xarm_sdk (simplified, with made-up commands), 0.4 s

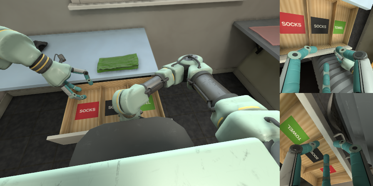R 290 6 820, 7 0 -100, -50 87 -3, 43, tips 0 -30 147, 26 15 146, -25 15 146. L 406 191 976, -1 -42 -91, 57 -74 34, 58, tips 0 37 147, 32 -18 147, -32 -19 146. Base. Head -8 56. Camera 96 -8 1365, 55 -8 -83, -14 -99 0
right.set_servo_cartesian([290.2, 5.8, 820.2, -178.0, 3.5, -150.1])
right.set_gripper_position(260)
right.move_thumb(0.0, -29.7, 146.6)
right.move_index(25.9, 15.0, 146.4)
right.move_middle(-25.5, 15.0, 146.3)
left.set_servo_cartesian([406.1, 190.5, 975.5, 159.4, 14.4, 32.3])
left.set_gripper_position(346)
left.move_thumb(0.0, 37.1, 146.7)
left.move_index(32.0, -18.4, 146.7)
left.move_middle(-31.8, -18.5, 146.4)
base.move(0.0, 0.0, 0.0)
head.move(-8.1, 56.0)

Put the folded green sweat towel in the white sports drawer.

right.set_servo_cartesian([324.8, 6.1, 840.4, -178.0, 3.5, -150.1])
right.set_gripper_position(261)
right.move_thumb(0.0, -29.8, 146.5)
right.move_index(26.3, 14.9, 146.4)
right.move_middle(-25.2, 14.4, 146.8)
left.set_servo_cartesian([481.2, 174.1, 960.4, 160.4, 2.3, 33.2])
left.set_gripper_position(363)
left.move_thumb(0.0, 37.7, 146.7)
left.move_index(33.0, -19.4, 146.7)
left.move_middle(-33.8, -19.5, 146.4)
base.move(0.0, -0.1, 0.0)
head.move(-8.2, 56.0)
